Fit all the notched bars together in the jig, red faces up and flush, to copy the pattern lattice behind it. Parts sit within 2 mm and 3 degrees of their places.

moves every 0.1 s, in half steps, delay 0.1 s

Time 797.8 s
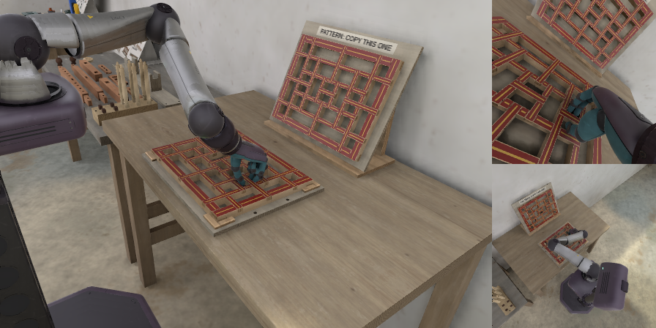C529 R507623458504600504583494555019t515530624i524564625m506566625r490542556l478542551e448537508

Rt500499500m500499500r500498503l500499501
Rr500499506l501498505
Ri499500500l500499503
Rr500500503l501499505
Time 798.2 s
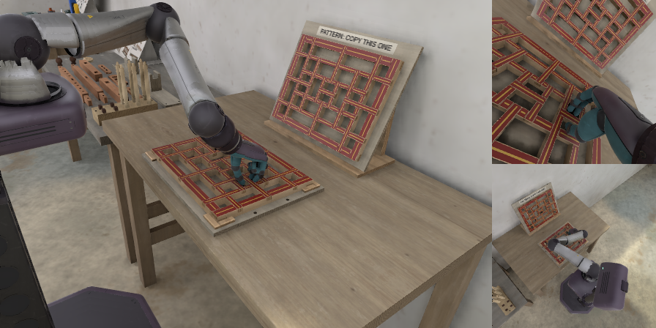C529 R507623458504600504583494555020t515530624i524565625m506565625r490540562l478540555e448537508

R499484497t500487500i500512500m500512500r500500502l501499504
R499458497r500500502
R497422494t500489500r500500502l500500502e489458507
R493388484t500493500r500500502e488440505
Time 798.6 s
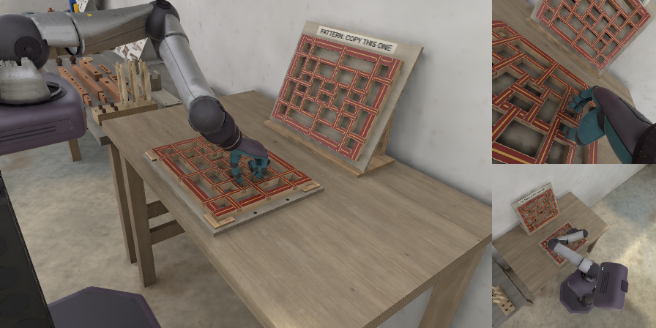C529 R507617457504600504583494555043t515518624i524576626m506576625r490540564l479539559e447533508

R485376459t500498500m500501500e500436493
R472386424e524444470
R461418387
R454454363499500502500
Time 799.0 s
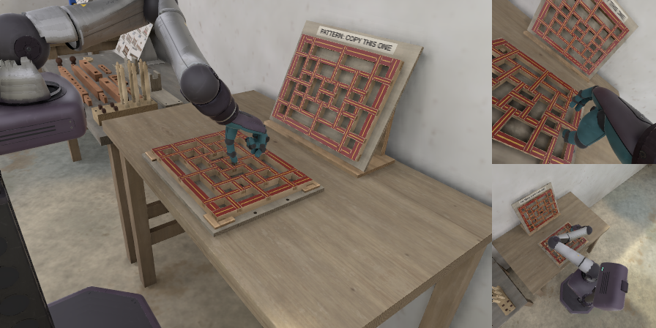C529 R503598447504600504583494555046t515516624i524577625m506577625r490540566l479539560e450524505

R450480351e586504399
R445494346e587518389
R446498349e582504370
R448498354499500502500e569478364
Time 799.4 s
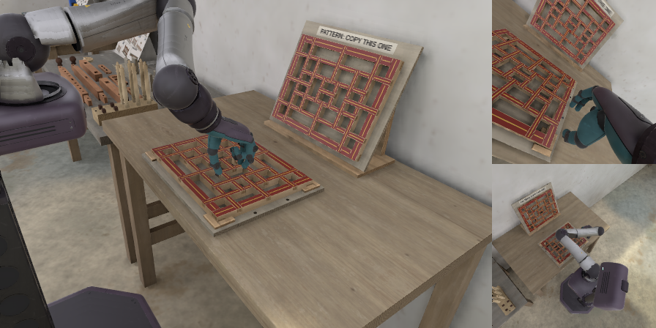C529 R495596422504600503584495555046t515516624i524577625m506577625r490540566l479539560e464525486

R455498375e551458368
R464498403e532460392
R475498435498500499500
R487500467
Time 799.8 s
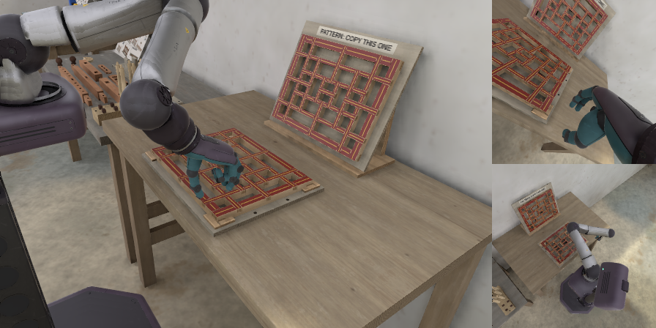C529 R489596404503600503584495555046t515516624i524577625m506577625r490540566l479539560e471519467

R494500487
hold
R498500499
hold
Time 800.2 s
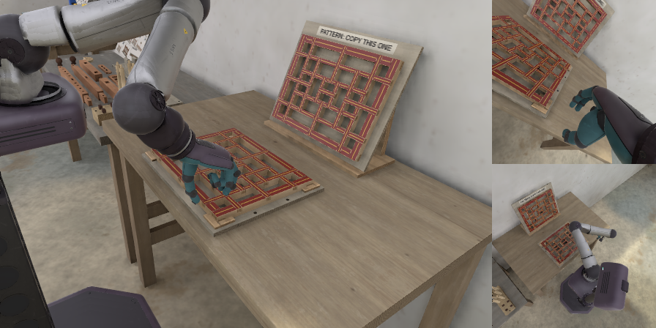C529 R488596402504600502584496555046t515516624i524577625m506577625r490540566l479539560e471519465

hold
hold
hold
hold
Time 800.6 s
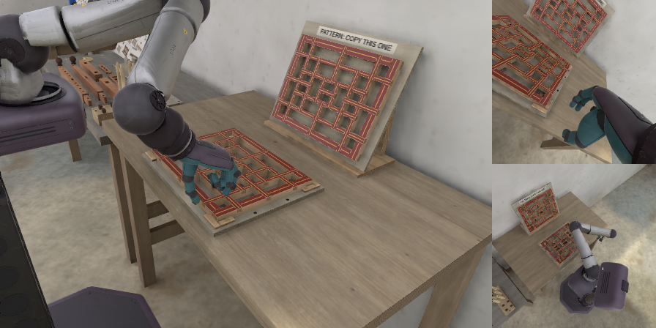C529 R488596402504600502584496555046t515516624i524577625m506577625r490540566l479539560e472519465

hold
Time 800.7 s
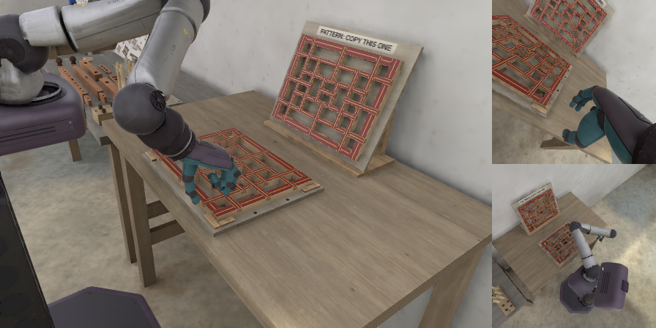C529 R488596402504600502584496555046t515516624i524577625m506577625r490540566l479539560e472519465

hold
R497500501
hold
hold
R497498501
done
